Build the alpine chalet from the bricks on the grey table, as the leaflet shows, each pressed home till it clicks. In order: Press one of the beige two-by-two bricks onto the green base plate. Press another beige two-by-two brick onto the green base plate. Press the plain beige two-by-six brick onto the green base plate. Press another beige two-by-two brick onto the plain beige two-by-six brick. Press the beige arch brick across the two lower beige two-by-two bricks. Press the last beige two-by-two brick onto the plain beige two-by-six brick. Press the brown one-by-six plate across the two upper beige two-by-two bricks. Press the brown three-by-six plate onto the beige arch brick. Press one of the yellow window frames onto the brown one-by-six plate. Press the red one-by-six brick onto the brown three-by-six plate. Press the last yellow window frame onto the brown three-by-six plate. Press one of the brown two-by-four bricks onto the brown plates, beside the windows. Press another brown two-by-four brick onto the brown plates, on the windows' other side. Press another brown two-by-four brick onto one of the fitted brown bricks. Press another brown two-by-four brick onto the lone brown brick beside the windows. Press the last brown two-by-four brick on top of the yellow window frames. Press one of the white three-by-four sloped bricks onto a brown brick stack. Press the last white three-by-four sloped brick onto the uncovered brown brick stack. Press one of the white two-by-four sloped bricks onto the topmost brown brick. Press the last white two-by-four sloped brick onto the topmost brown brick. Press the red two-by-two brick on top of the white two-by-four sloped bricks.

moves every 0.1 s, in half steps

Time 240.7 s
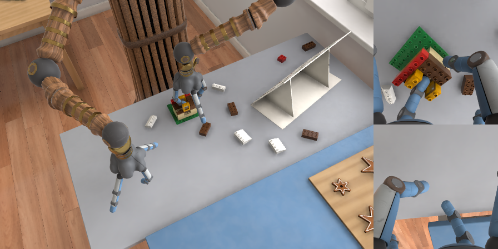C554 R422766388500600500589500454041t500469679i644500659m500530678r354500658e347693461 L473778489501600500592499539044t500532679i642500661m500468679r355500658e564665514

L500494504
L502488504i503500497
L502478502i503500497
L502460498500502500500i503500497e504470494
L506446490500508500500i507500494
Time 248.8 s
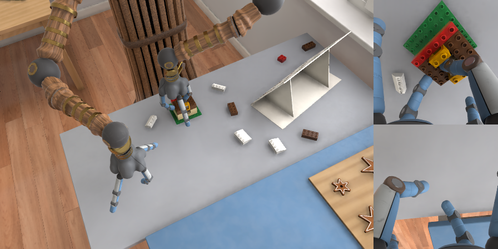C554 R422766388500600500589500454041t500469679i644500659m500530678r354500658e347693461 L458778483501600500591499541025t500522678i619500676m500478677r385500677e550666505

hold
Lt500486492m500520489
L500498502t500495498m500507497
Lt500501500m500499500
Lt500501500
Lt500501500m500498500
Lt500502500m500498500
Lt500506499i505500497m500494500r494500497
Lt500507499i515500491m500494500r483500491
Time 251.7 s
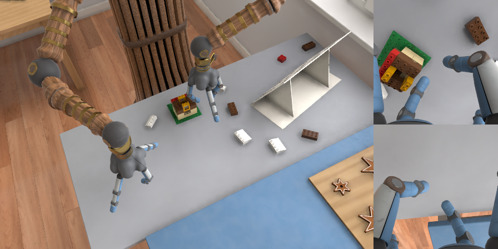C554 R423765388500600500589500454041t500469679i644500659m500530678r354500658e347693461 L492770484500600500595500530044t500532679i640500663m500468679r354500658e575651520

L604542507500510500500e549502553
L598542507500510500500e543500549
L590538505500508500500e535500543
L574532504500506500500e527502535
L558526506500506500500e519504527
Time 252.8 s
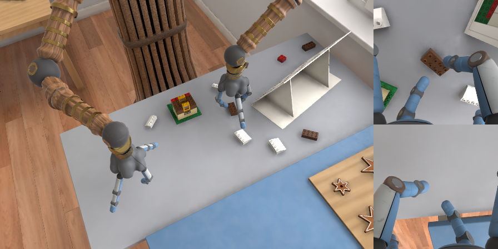C554 R423766388500600500589500454041t500469679i644500659m500530678r354500658e347694461 L520783485500600500598500521044t500532679i640500663m500468679r354500658e588652536

L500506502
L500516504
L500526504
L500530502498502500500
L500524502
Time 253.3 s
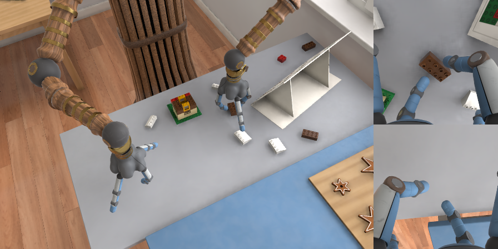C554 R423766388500600500589500454041t500469679i644500659m500530678r354500658e347694461 L520789485500600500598500520044t500532679i640500663m500468679r354500658e588656536

L500516502
L500508502
hold
hold
Lt500498500m500502500
Lt500495500m500504500
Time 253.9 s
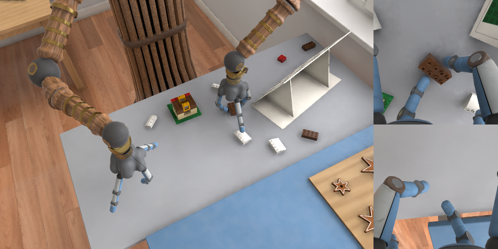C554 R422766388500600500589500454041t500469679i644500659m500530678r354500658e347694461 L520790485500600500598500520042t500531679i640500663m500469679r354500658e587657536

Lm500504500
Lt500495500m500505500
Lt500495500m500505500
Lm500505500
Lt500495500m500505500
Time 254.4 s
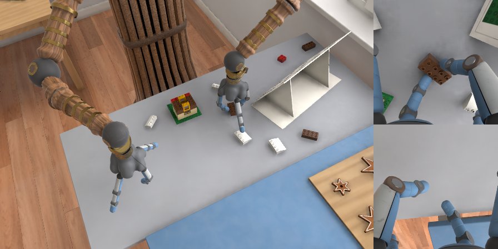C554 R422766388500600500589500454041t500469679i644500659m500530678r354500658e347694461 L520790485500600500598500520029t500524679i640500663m500475679r354500658e587657536

Lt500497499m500504498
Lt500491495i503500497m500514492r503500502
Lt500484490i499500501m500524485r507500506
L500498502t500482489i496500503m500526484r508500506
L500486504i494500504r508500506
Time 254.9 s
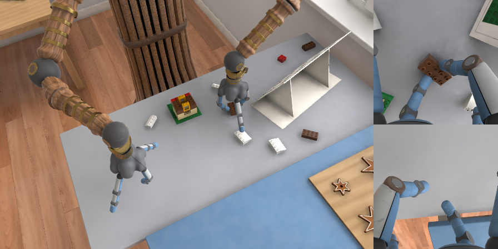C554 R423766388500600500589500454041t500469679i644500659m500530678r354500658e347694461 L520790485500600500598500520025t500522678i636500666m500477678r362500664e587657536

L494474504500498500500i494500504r508500506
L478460503500496500500i492500505r508500505e494478486
L456452507500496500500i492500505r508500505
L428450508500492500500i492500505r508500505
L404452509502488500500i493500504r508500505
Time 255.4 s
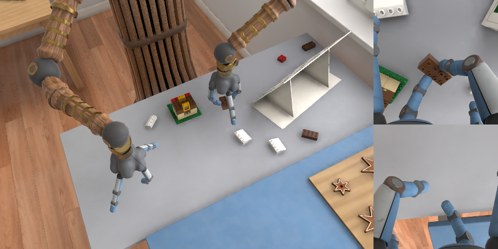C554 R423766388500600500589500454041t500469679i644500659m500530678r354500658e347694461 L508778486500600499597500526025t500522678i625500673m500477678r373500672e586653533

L394454511502488500500i495500503r509500505e455504447
L396454511500488500500e450504445
L400456509500488500500i497500501r506500503e451506449
L406458509500490500500e449508451
L420468510500492500500e455508459
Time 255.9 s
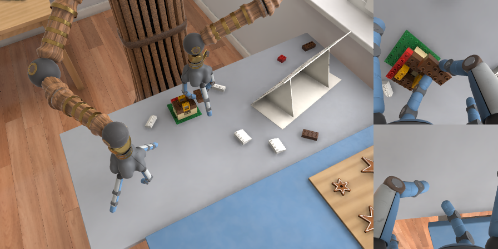C554 R422766388500600500589500454041t500469679i644500659m500530678r354500658e347694461 L481767488501600500593500536025t500522678i619500676m500477678r383500676e573654518

L438480508500492500500i497500501r502500501e461508467
L460494507
L476504505500498502500
hold
hold
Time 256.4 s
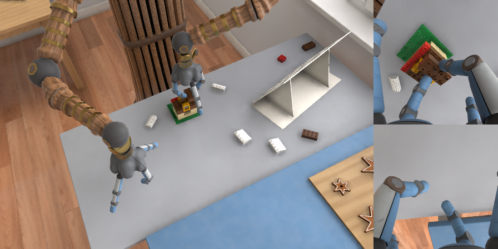C554 R423766388500600500589500454041t500469679i644500659m500530678r354500658e347693461 L473766489500600500592500539025t500522678i617500676m500477678r384500677e566657513

hold
hold
L502510502
L502520504500498500500
L502526504
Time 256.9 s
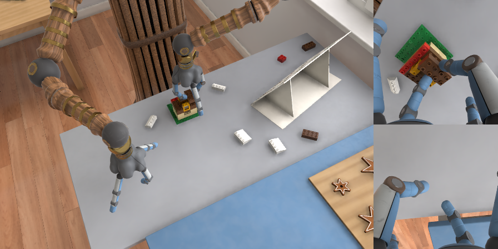C554 R422766388500600500589500454041t500469679i644500659m500530678r354500658e347693461 L473769489500600500592500540025t500522678i617500677m500477678r384500677e566658513

L500526502
L500518502
L500510502
L500512502
L500516504
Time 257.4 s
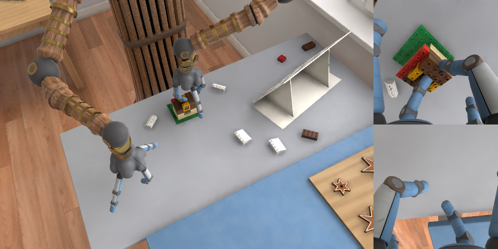C554 R422765388500600500589500454041t500469679i644500659m500530678r354500658e347693461 L473773489500600500592500540025t500522678i617500677m500478677r384500677e565661514

L502522504i499500501m499524486r501500500
L502526502
hold
hold
L502512504
L502504504e494498496
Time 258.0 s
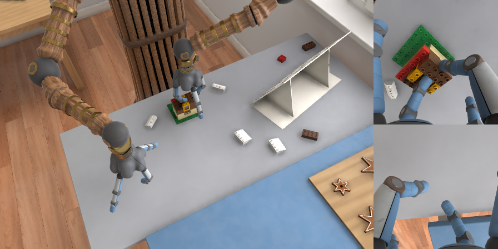C554 R422766388500600500589500454041t500469679i644500659m500530678r354500658e347693461 L473774489500600500592500540025t500522677i616500677m500478676r385500677e565662514

L502500502
L502496504
hold
Lm500525486
hold
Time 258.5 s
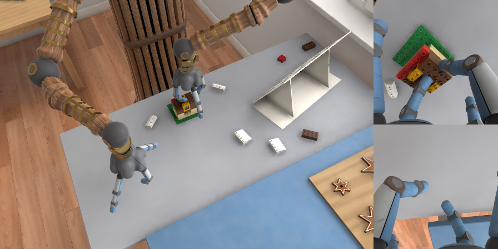C554 R422766388500600500589500454041t500469679i644500659m500530678r354500658e347693461 L473773489500600500592500540025t500522677i616500677m500477677r385500677e565661513

L500498502
Lt500487493m500520490
Lt500495498m500507497
Lt500501500m500499500
Lm500499500
Lt500501499m500498499
Lt500502499m500498499
Lt500506500i506500497m500494500r494500497
Lt500508501i517500491m500492501r484500491
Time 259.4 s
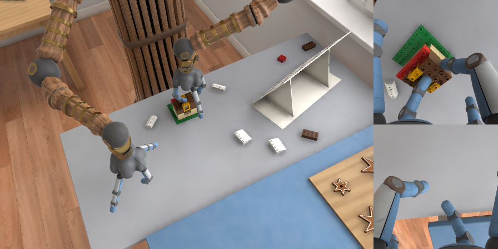C554 R422766388500600500589500454041t500469679i644500659m500530678r354500658e347693461 L473773489500600500592500540034t500527678i617500677m500473677r384500677e565661513

Li521500487r483500491
Li520500487m500496501r484500490
Lr486500490
Lt500501500i509500493r487500490
Li505500495
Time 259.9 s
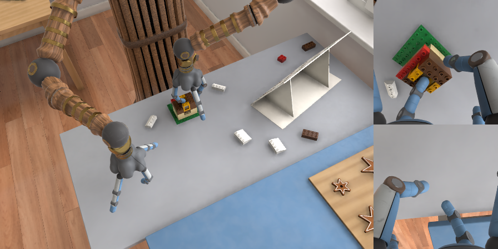C554 R422766388500600500589500454041t500469679i644500659m500530678r354500658e347693461 L473773489500600500592500540047t500533679i642500661m500467678r359500662e565661513

L502496502
Li501500499
L500496504i503500497r499500499
L500494504i503500497
L500486502i505500496
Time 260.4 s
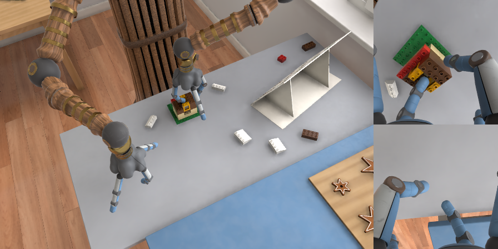C554 R422766388500600500589500454041t500469679i644500659m500530678r354500658e347693461 L473772489500600500592500540047t500534679i641500662m500467678r355500658e565661513

L504478498i503500497
L514468484
L529464467i505500496
L548472443i503500497e518464507
L562480424500498500500
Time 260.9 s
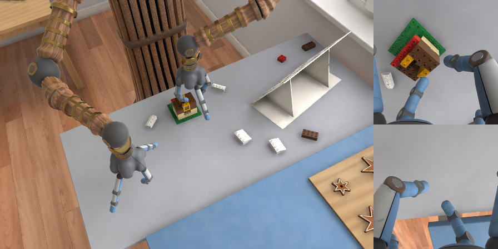C554 R422766388500600500589500454041t500469679i644500659m500530678r354500658e347693461 L479765481500600500592500540047t500534679i642500661m500467678r354500658e569654515

L572484414i505500496
L579486412500496500500i505500496
L582486414498494500500e518482513
L586486418498492500500i503500497e512486508
L590486425498490500500e512494510
